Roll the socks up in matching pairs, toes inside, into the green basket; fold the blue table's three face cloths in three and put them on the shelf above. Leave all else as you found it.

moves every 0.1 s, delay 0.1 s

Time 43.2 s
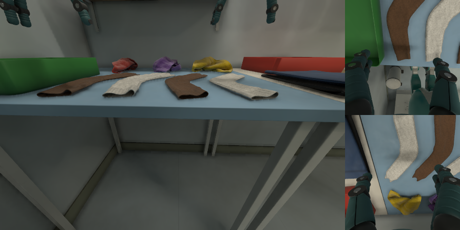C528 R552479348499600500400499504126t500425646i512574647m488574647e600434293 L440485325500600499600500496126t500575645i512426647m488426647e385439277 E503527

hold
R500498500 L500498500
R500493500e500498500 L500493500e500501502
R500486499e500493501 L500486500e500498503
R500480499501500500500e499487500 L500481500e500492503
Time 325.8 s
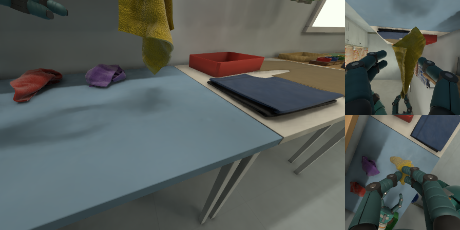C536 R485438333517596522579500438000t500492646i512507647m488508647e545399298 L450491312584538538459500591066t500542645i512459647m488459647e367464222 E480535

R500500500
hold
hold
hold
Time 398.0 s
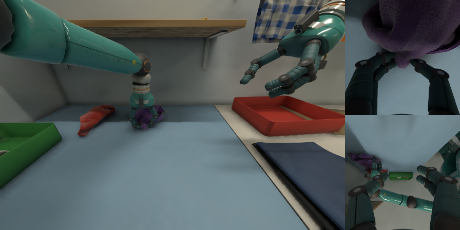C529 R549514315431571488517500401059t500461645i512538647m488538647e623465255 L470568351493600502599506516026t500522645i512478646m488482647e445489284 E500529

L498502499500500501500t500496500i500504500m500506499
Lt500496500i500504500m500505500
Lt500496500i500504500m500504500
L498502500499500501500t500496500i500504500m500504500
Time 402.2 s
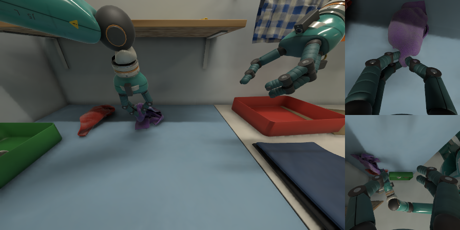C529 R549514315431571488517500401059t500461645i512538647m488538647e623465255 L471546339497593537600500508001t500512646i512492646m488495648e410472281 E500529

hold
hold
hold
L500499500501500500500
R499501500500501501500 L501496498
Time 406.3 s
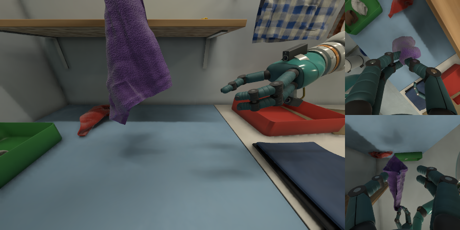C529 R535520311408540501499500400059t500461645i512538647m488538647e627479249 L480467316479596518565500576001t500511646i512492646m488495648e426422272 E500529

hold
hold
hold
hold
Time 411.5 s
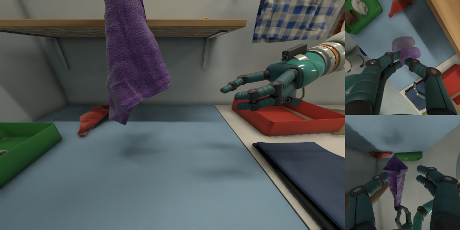C529 R534519312408540501499499400056t500463645i512536647m488536647e626479250 L480467316479596518565500576001t500511646i512492646m488495648e426422272 E500529

R485490507500500502500t500502500i500498500m500498500
R482489507t500502500i500498500m500498500e492497511
R482490507500500501500t500505499i500495499m500496499e492496511
R481491507t500503500i500497500m500497500e491498511
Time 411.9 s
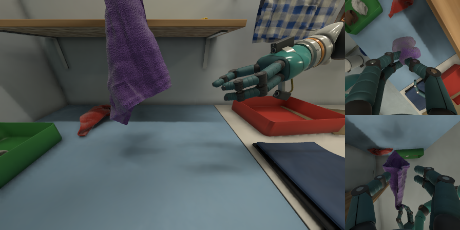C529 R528515315408538500499499400045t500468646i512531647m488531647e623478255 L480466316479596518565500576001t500511646i512492646m488495648e426422272 E500529

R480494506500500501500t500502500m500498500e491500511
R480496505t500505499i500497499m500496499
R479498503t500501500i500499500m500499500
R478498502t500503500i500497500m500497500
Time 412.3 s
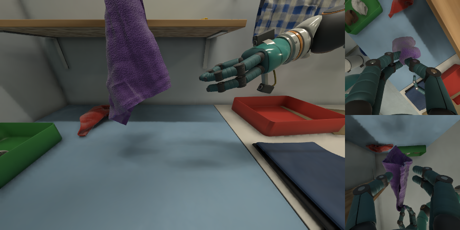C529 R520513317407537500499499400039t500472645i512528646m488528646e619479258 L480467316479596518565501576001t500511646i512492646m488495648e427422273 E500529

R478499502t500500501m500499501
R480501502t500502500m500498500
R483500502t500499500m500499500
R487500501
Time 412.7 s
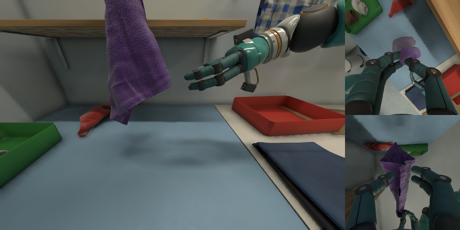C529 R510512318407537500499499400035t500474645i512526646m488526647e614479264 L480467316479596518565500576001t500511646i512492646m488495648e427422272 E500529

R491500500
R495500500
hold
hold
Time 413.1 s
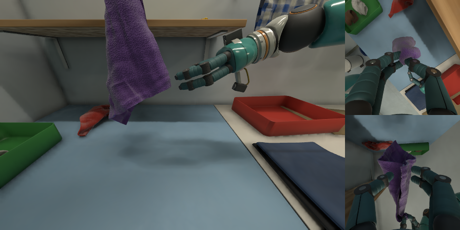C529 R507512318407537500499499400036t500473645i512526646m488526647e612479265 L480467316479596518565500576001t500511646i512492646m488495648e427422272 E500529

hold
R498500500
R494501500
R489501499
R487502500
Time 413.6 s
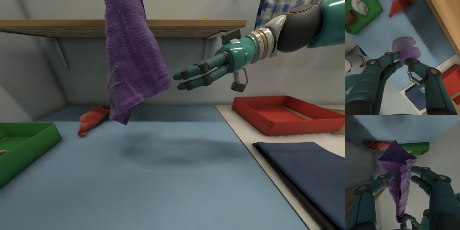C529 R505513318407537501499499400036t500473645i512526646m488526647e611479266 L480467316479596518565500576001t500511646i512492646m488495648e426422272 E500529

R487502500
R488501500
R491501500
R494501500
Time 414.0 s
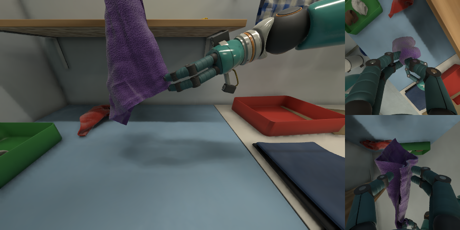C529 R500513318407537500499499400036t500473645i512526646m488526647e609480268 L480467316479596518565500576001t500511646i512492646m488495648e427422272 E500529

R497500500
hold
hold
hold
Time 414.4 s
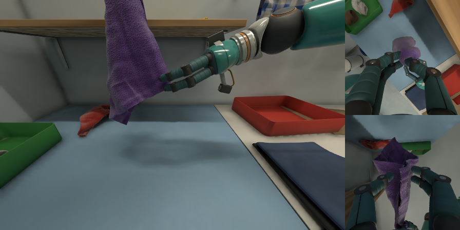C529 R498513318407537500499499400036t500473645i512526646m488526647e608480269 L480467316479596518565500576001t500511646i512492646m488495648e426422272 E500529

R500500499t500504500i500496500m500495500
hold
R500501498t500504500i500496500m500495500
R500501497t500504500i500496500m500495500
R500500497t500504500i500496500m500495500
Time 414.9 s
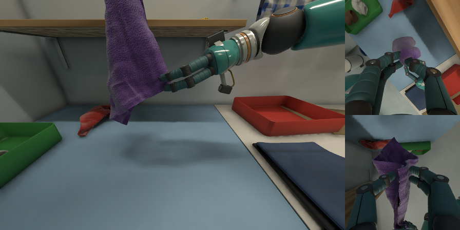C529 R498514317407537500499499400027t500477645i512522646m488520647e608480269 L480467316479596518565500576001t500511646i512492646m488495648e427422272 E500529

R501499497t500504500i500496500m500495500
R500500497t500504500i500496500m500495500
R500500497t500504500i500496500m500495500
R500500497t500504500i500496500m500495500
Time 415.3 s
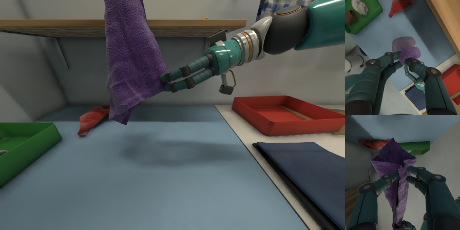C529 R498513316407538500499499400017t500482645i512517646m488515647e609480268 L480467316479596518565500576001t500511646i512492646m488495648e426422272 E500529

R500500497t500504500i500496500m500495500
R499500497t500504500i500496500m500495500
R499500497t500504500i500496500m500495500
Rt500504500i500496500m500495500
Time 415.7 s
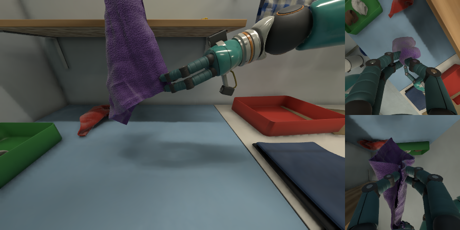C529 R498513315407538500499499400007t500487645i512512646m488509647e609479268 L480467316479596518565500576001t500511646i512492646m488495648e426422272 E500529

R500500498t500504500i500495500m500495500
Rt500504500i500495500m500494500
Rt500505500i500495500m500494499
Rt500505500i500495500m500495499
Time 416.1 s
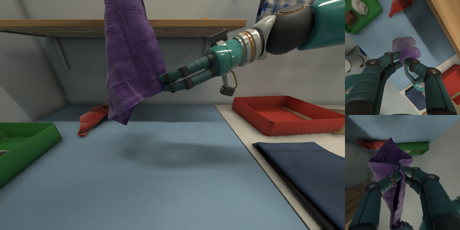C529 R498513314407538500499499400000t500490646i512507647m488505648e610479268 L480467316479596518565500576001t500511646i512492646m488495648e426422272 E500529

Ri500495500
Rt500501499i500494500
Rt500507497i500496498m500493497
Rt500511496i500494497m500490496
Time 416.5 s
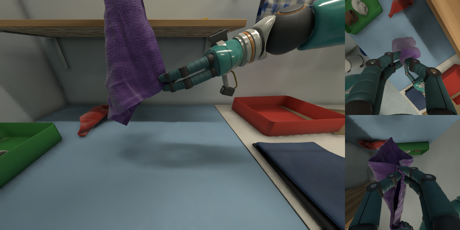C529 R498514314407538500499499400000t500490647i512504648m488505648e610479268 L480467316479596518565500576001t500511646i512492646m488495648e426422272 E500529

Rt500513495i500493496m500489495
hold
hold
hold
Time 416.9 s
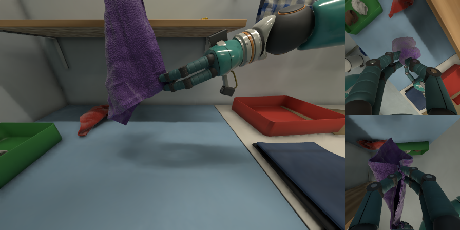C529 R498513314407538500499499400000t500492647i512504647m488505648e610479268 L480467316479596518565500576001t500511646i512492646m488495648e426422272 E500529

hold
hold
hold
hold
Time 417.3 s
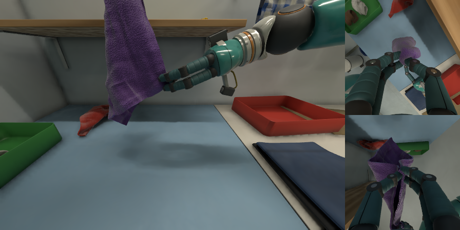C529 R498513314407538500499499400000t500492647i512504647m488505648e610479268 L480467316479596518565500576001t500511646i512492646m488495648e426422272 E500529

R502499501501500498500 L499502502500498499500
R505499503503500496500 L498504503501496497500
R509499506504501493500 L496507506501494495500
R512499508504501490500 L495509507501492494500
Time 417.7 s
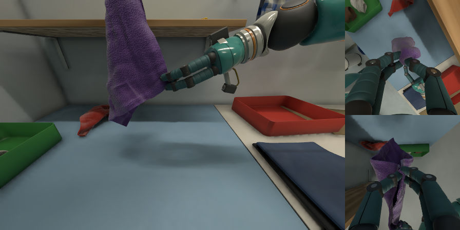C529 R500513316410543502499503400000t500492647i512504647m488505648e610475268 L479468318482597517561497579001t500511646i512493646m488495648e425423273 E500529

R513498509505500488500 L494511508502491494500
R513498509505501488500 L495511508502491494500
R512497508505501489500 L496512508503491494500
R512497508505501489500 L496512508503492494500
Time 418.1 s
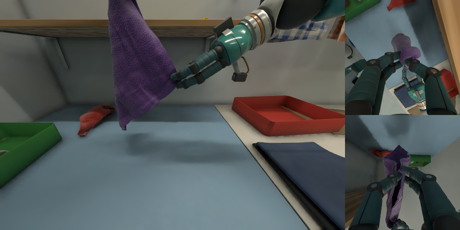C529 R506513319418557507499510401000t500492647i512504647m488505648e610465268 L477473321488598518549490587001t500511646i512493646m488495648e420426273 E500529

R512497508505502488500 L496512508503492494500
R511497508505502488500 L496512508503491494500
R510497508505502489500 L497513507503491495500
R511496508505502489500 L497513507504492495500
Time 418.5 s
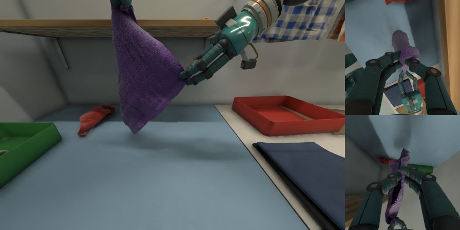C529 R511512323429569514499518402000t500492647i512504647m488504648e608455268 L476479325494597522536482592000t500511646i512493646m488495648e416429274 E500529

R510496508505502489500 L498514508504492495500
R509496508505502489500e491475500 L498513508503492494500
R509496508505503489500e490475500 L499514508504492494500
R509495508505503488500e490478499 L499514507504492495500
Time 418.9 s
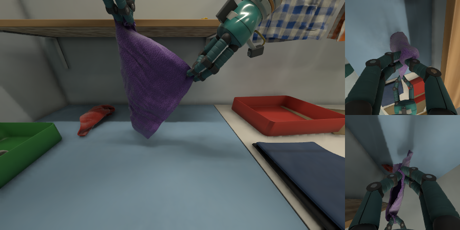C529 R515511326441578520499524403000t500492647i512504647m488504648e606447268 L475484328498597526525476594000t500511646i512493646m488495648e413431274 E500529

R508495507505503488500 L500514507504492495500
R508495507505503489500 L500514507505492495500
R508497507505504489500 L499516507505492496500
R507495508505504489500 L500515507505492496500
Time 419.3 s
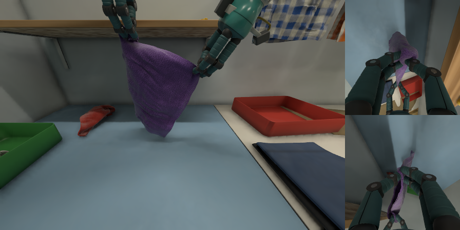C529 R520509330458585530499533406000t500492647i512504647m488504648e600437268 L475492331502594533510467594000t500511646i512493646m488495648e410435274 E500529

R506495508505504489500 L500514508505492496500
R506496508505504490500 L501515507505493496500
R506495508505504490500 L502516507505493496500
R506495508505505490500 L502516507505493497500
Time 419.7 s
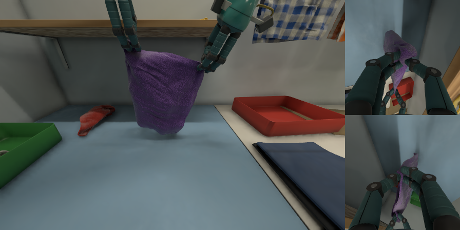C529 R523507333471588537499539408000t500492647i512504647m488504648e596432268 L476497334503592539498461592000t500511646i512493646m488495648e409438275 E500529

R505494508505505490500 L502514507505493497500
R504495507505504491500 L502513506505494497500
R503497505504503493500 L502510504504495498500
R502498503502502496500 L502507503503497499500
